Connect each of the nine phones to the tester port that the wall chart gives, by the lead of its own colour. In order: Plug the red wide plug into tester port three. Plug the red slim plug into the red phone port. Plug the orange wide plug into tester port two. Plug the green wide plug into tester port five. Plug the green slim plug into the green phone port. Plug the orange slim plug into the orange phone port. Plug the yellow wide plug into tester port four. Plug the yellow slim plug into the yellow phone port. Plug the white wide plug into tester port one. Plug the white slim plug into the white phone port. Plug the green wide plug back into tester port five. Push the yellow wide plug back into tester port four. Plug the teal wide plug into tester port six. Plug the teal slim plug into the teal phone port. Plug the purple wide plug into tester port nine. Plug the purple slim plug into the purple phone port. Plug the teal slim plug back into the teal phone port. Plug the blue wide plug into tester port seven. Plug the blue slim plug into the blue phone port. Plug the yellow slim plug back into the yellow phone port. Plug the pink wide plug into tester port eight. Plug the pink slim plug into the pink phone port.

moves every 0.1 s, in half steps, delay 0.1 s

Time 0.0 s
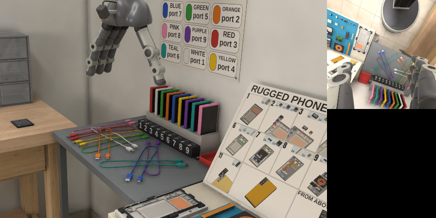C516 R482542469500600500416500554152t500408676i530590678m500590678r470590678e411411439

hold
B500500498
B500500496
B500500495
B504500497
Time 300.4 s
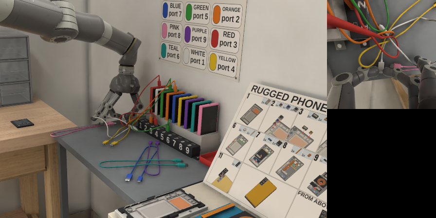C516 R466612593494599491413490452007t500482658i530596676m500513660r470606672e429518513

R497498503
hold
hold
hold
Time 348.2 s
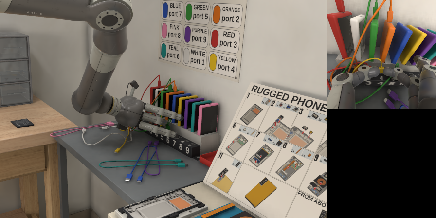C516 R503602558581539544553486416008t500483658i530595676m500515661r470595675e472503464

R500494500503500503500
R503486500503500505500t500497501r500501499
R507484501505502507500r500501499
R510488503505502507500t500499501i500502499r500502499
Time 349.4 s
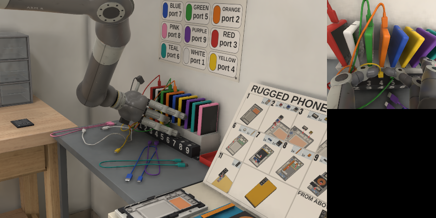C516 R505599559578543545552493415014t500480658i530607670m500518661r470603672e473499462

R515498505t500501499i500518487m500496498r500521485
Rt500506497i500510492m500489494r500514491
R506500502t500511494i500498501m500482489r500499501
R503504503t500512494i500492506m500482489r500492506
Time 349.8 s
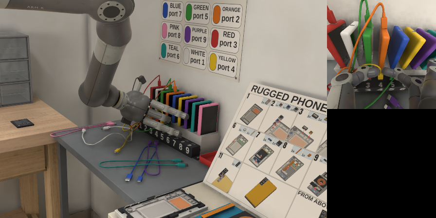C516 R506599559578543545553493415007t500482657i530621660m500513659r470621660e473498462

R504506501t500508496i500492506m500488494r500492506
R503508500t500504500i500492505m500495499r500492505
R503512500t500500502i500492505m500500502r500492505
R503514500i500492505m500501502r500492505
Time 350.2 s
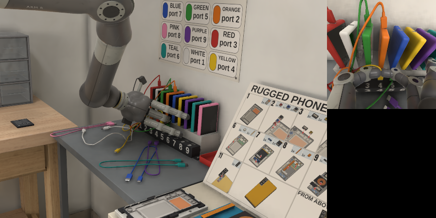C516 R507600559578543546553493416000t500488655i530616664m500507656r470612667e473499462

R503518500t500500501i500492505m500501502r500492505
R503522500t500500501i500494504r500497502
R503524500i500496503m500500501r500504497
R502526501t500499501i500498502m500500501r500509494
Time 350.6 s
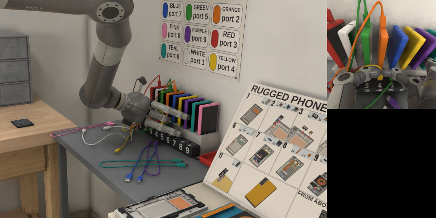C516 R507600559578542546553494416000t500487656i530614665m500509658r470603673e473499462

R502526501i500501500m500500501r500511493
Ri500502499m500500501r500509494
R501524498i500503498r500507495
Ri500503498r500505496
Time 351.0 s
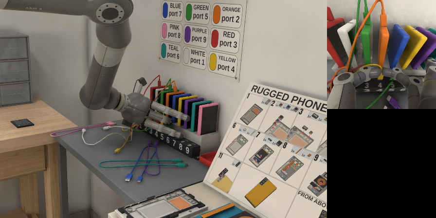C516 R507601559578542546554494416000t500487656i530616664m500511659r470614666e473500462

Ri500503498r500505497
R504522498i500502498r500504497
R504522498499502502500i500503497
R504524498r500501499
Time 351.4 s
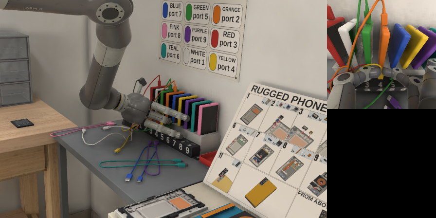C516 R507601559577543547554494416001t500487656i530620661m500511659r470620661e473500462

R503526500
Rr500501499
Ri500505496
R504526498
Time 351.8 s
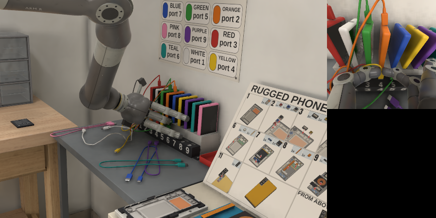C516 R507601559577543547554494416001t500487656i530618663m500511659r470621660e472500462

hold
hold
R504526498
R504528498
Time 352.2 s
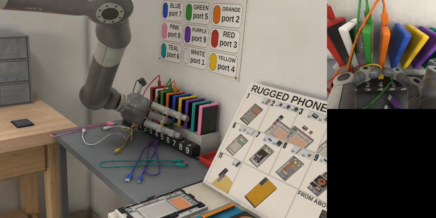C516 R506601559577543547554494416001t500487656i530622659m500511659r470622659e472500462

hold
hold
hold
R509522502
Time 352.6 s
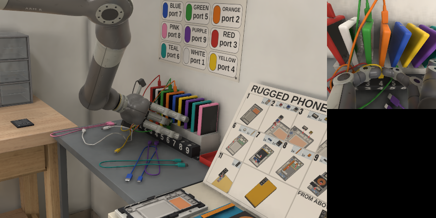C516 R506602559577543547554494416001t500487655i530622659m500511660r470622659e472500462

hold
hold
R509524502
R509526502
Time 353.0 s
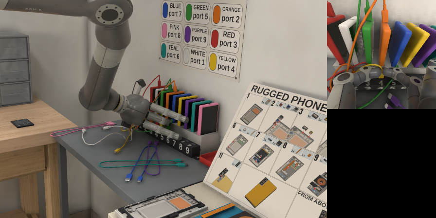C516 R506602559577543547554494416001t500487655i530622659m500512660r470622659e472500462

hold
hold
hold
hold
hold
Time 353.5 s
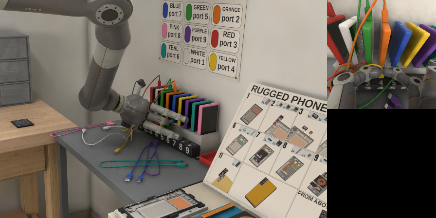C516 R506602559577543547554494416001t500487655i530622659m500512660r470622659e472501462

hold
hold
hold
hold
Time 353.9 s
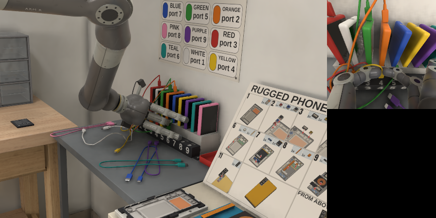C516 R506602559577543547554494416001t500488655i530622659m500512660r470622659e472501462

hold
hold
hold
hold
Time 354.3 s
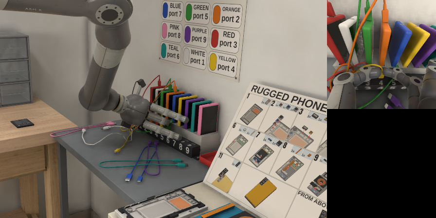C516 R506602559577543547554494416001t500488655i530622659m500512660r470622659e472501462

hold
hold
hold
hold
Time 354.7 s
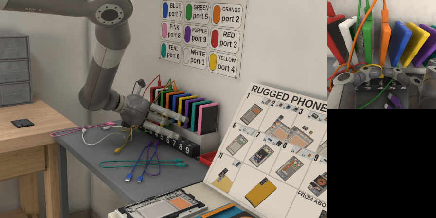C516 R506602559577543547554494416001t500488655i530622659m500512660r470622659e472501462

hold
hold
hold
hold
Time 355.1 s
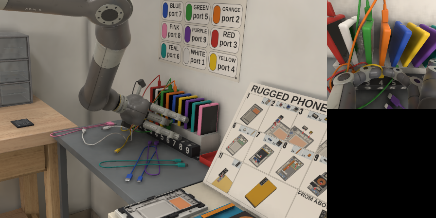C516 R506602559577543547554494416001t500488655i530622659m500512660r470622659e472501462

hold
hold
hold
hold
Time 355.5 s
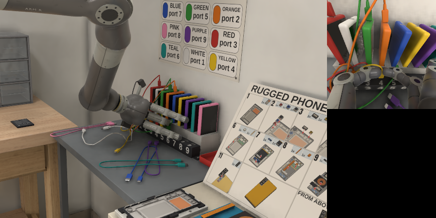C516 R506602559577543547554494416001t500488655i530622659m500512660r470622659e472501462

hold
hold
hold
hold
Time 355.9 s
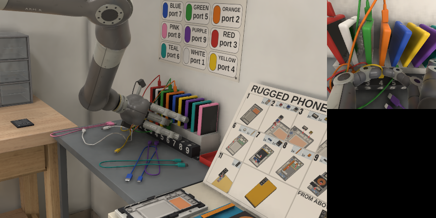C516 R506602559577543547554494416001t500488655i530622659m500512660r470622659e472501462

hold
hold
hold
hold
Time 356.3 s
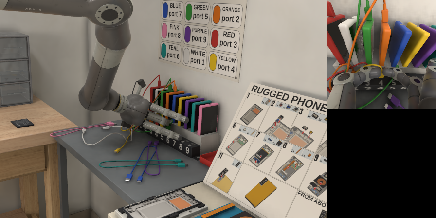C516 R506602559577543547554494416001t500488655i530622659m500512660r470622659e472501462

hold
hold
hold
hold
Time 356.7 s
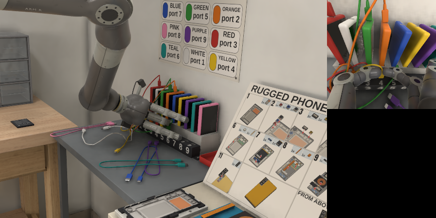C516 R506602559577543547554494416001t500488655i530622659m500512660r470622659e472501462

hold
hold
hold
R504514501e499512502
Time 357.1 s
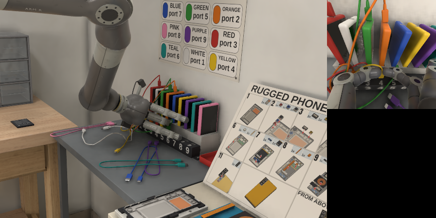C516 R506602559577543547554494416001t500488655i530622659m500512660r470622659e472501462

R500504500t500497503i500501499m500499500r500501500e501506496
R499502502t500496502i500502498m500502500r500502499
Rt500495502m500504500r500502498
Rt500494502i500503497
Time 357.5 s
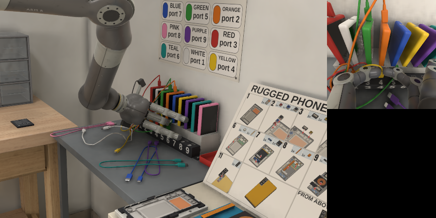C516 R506602559577544546554494416003t500486656i530622660m500513660r470624658e473500461

R499502502499500502500t500494502m500504500r500502498
R487494494493498508500t500493503i500504496r500503497
R473482485490496515500r500503497
R464474480483492523500t500495502m500499500r500505496
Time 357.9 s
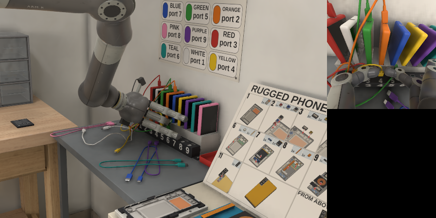C516 R504601558575548546555494417012t500481658i530622660m500517660r470621660e473498461

R467470477475490529500t500500501m500499500
R468466473469488536500t500502500r500505496
R464464472466484539500t500502499e472370492
R465466473467486535500e466390503
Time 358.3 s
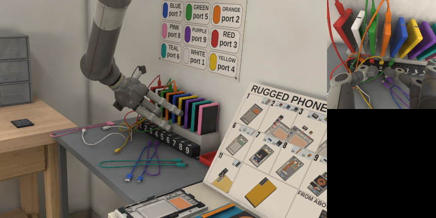C516 R496594552557572540563492423013t500480659i530622660m500516660r470624658e472477458

R472476474471488531500e458404522
R477482475472488526500
R478484476475490523500
R478488476473492522500e493484496
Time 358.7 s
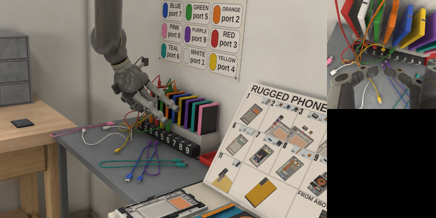C516 R489590546537589527572491431012t500481658i530622660m500516660r470625657e464456461

R478494473472490523500e518518473
R473504467467488527500e529544475
R467512461460486529500e530558486
R463520460454484532500e521562515
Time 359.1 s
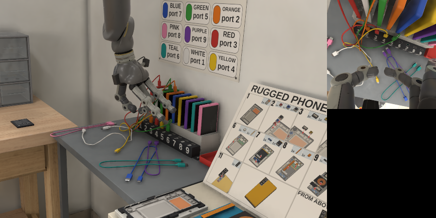C516 R483589539519598508579490439012t500481658i530622660m500516660r470625657e465457457

R463528463453484531500e509560545
R465536467452484528500
R468542470451484526500
R472544474452484522500
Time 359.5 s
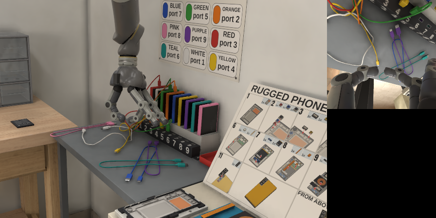C516 R475596530499597476588489453012t500481658i530622660m500516660r470625657e468470464

R477546478457486519500
R485546487467488514500
R494546495475492508500
R498532499486496504500
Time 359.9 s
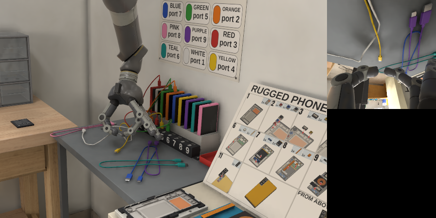C516 R471605525491586449593489465012t500481658i530622660m500516660r470625657e464486481

hold
hold
hold
R500514497
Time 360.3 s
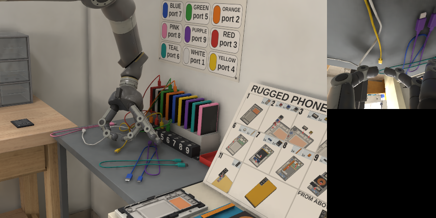C516 R471608525490583446593489466012t500481658i530622660m500516660r470625657e461491485

R501528496500502500500
R500528497
R498522499
R500516500501500498500
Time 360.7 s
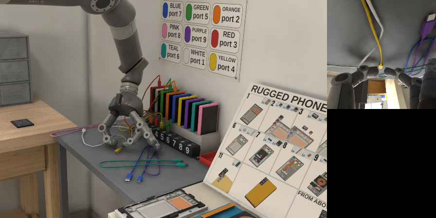C516 R471613525489583446593489465012t500481658i530622660m500516660r470625657e461495486

R501514498
hold
hold
R499500502i500503497
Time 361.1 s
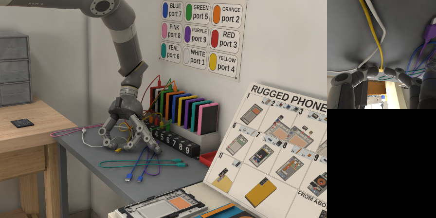C516 R471615525490584446593489465012t500481658i530622660m500516660r470625657e461497486

hold
hold
Rt500505500m500495500
R498502499i500503497
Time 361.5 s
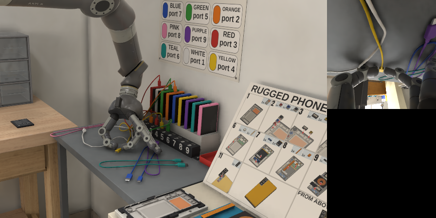C516 R471615525490584446593489465012t500481658i530622660m500516660r470625657e461497486

Rm500495500
Rt500499500m500499500
Rt500502498i500502499m500494497r500498502
Ri500500499r500496503
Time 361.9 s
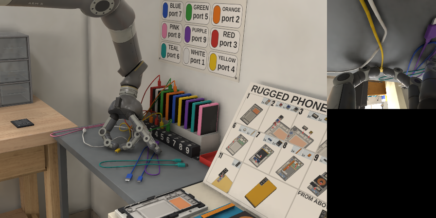C516 R471615525490584446593489465006t500484658i530622660m500513661r470625657e461497486

Ri500499501r500496504
Rt500503499i500495504r500496503
Ri500493505m500494497r500494505
Rt500504498i500495504m500493496
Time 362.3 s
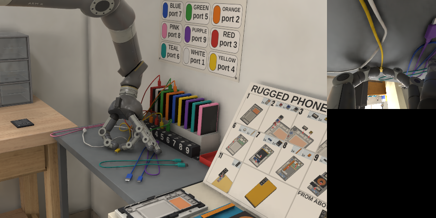C516 R471615525490584446593489465005t500484657i530620661m500512660r470620661e461497486

R500494500i500493505m500492496r500494504
R500482500
R500474500t500506497i500493505m500491495r500496503
R500472500i500492505m500490495r500494504
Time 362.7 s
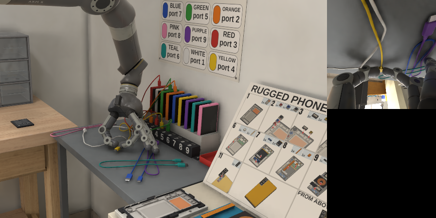C516 R471613525490584446593489465004t500484658i530614665m500512660r470613666e461495485

R500478500i500492505m500491496r500492505
Rt500505497i500492505r500492505
Ri500492505r500492505
Ri500492504r500492504
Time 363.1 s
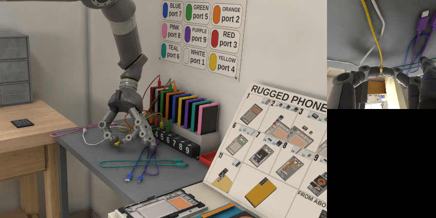C516 R471609524490584446593489465004t500484658i530605671m500512660r470605671e462492485

Ri500493503
hold
Ri500497502r500496502
hold
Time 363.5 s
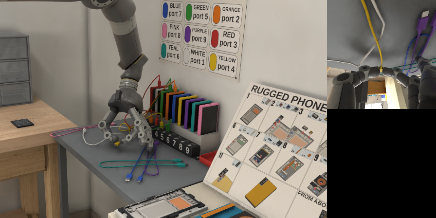C516 R471609525490584446593489465004t500484658i530597675m500512660r470598675e462492485

hold
hold
hold
hold
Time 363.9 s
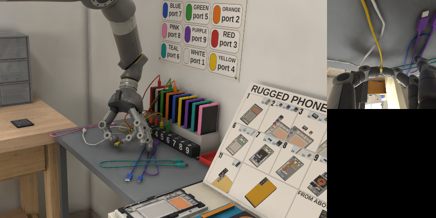C516 R471609525490584446593489465004t500484658i530595676m500512660r470595676e462492485

hold
hold
hold
hold
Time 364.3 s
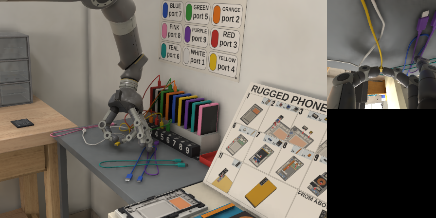C516 R471609525490584446593489465004t500484658i530595676m500512660r470595676e462492485

hold
hold
R500472500507502498500t500506497m500490494
R503446500515504495500t500507496m500489493e520440459
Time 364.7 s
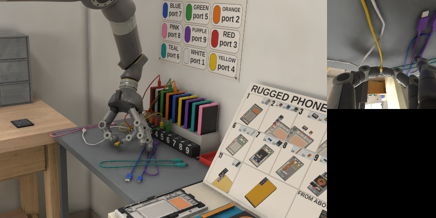C516 R471609525490584447593489465004t500484658i530595676m500512660r470595676e462492485

R510436501522506490500t500509495m500486491e523428443
R515442505526508488500t500507496i500499500m500488493
R521444510529510485500
R521446510530510486500t500508495m500487492
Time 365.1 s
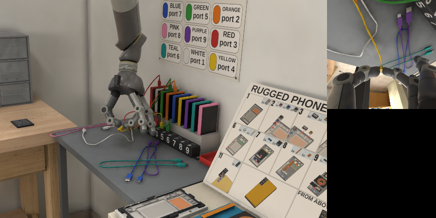C516 R474596526496593463590488458004t500484658i530594677m500512660r470595676e466476473

R521444510530508486500
R522446508530508486500
R523448510531510485500t500508496m500488493
R525448511531510485500t500509495m500486492
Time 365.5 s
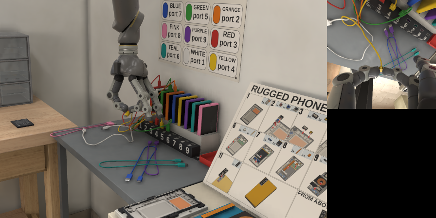C516 R479584529505599486585488449004t500484658i530594677m500512660r470595676e467461459

R525448511530508484500t500508495m500487492e490452444
R525450514528508482500e488456450
R527454515528508482500t500510494m500485491
R529456515527508481500t500509495r500499500
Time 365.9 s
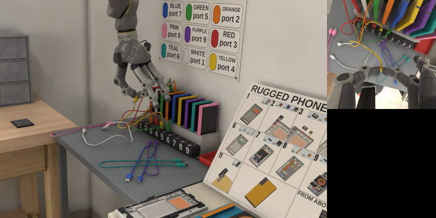C516 R485572532518598507580490441004t500484658i530594677m500512660r470595676e464450447

R531456516528510479500t500510494
R533458517528510479500t500511493m500482489
R534462519527508478500t500513492m500480487r500501500
R537466518527508478500t500514491m500478486e488482487
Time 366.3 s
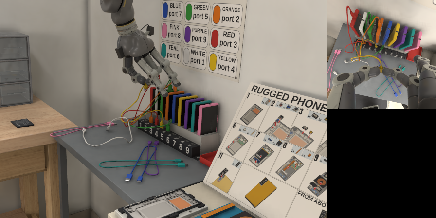C516 R492563536534591525574490434004t500484658i530594677m500512660r470593677e459440442

R540470521527508478500t500516490m500476484e499498486
R543476524525510477500e512516489
R543484527524510476500t500516489e526536488
R545494528525508474500
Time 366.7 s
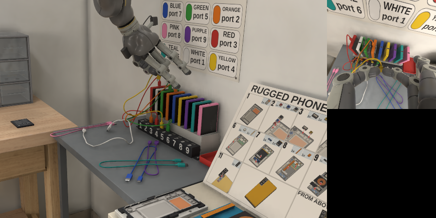C516 R502556542550577538568492427004t500484659i530594677m500512660r470595677e458439440

R550506527525508474500
R550514527523510473500
R545518528522510474500
R537520527518508479500t500517489m500475483
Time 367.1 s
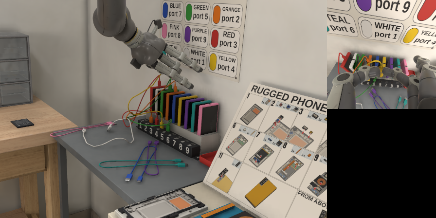C516 R512557548566559546562492422004t500484658i530594677m500512660r470595677e467453438

R534520522510504485500
R533520520e516546509
R530518520t500516490m500476484r500499500e511536512
R525516517t500514491i500499500m500478486e507524514
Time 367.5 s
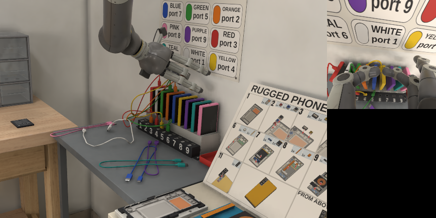C516 R520561553572550548559492420004t500485659i530594677m500512660r470595677e472466441

R513510509t500513492m500481488r500499500e503514508
Rt500511493m500483490r500499500e502506501
Rt500509495m500487493
R500498500
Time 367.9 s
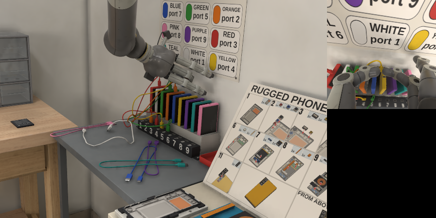C516 R523563555572550548559492420004t500485659i530593677m500512661r470593677e473469443

Ri500501500r500501500
hold
hold
hold
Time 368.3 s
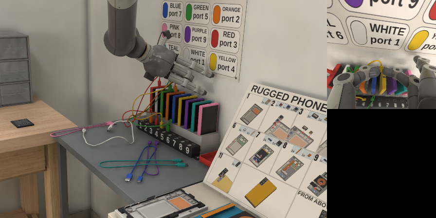C516 R523563555572550548559492420004t500485659i530594676m500512661r470594677e473469443

hold
hold
R504508493500500497500
R505516485497498497500
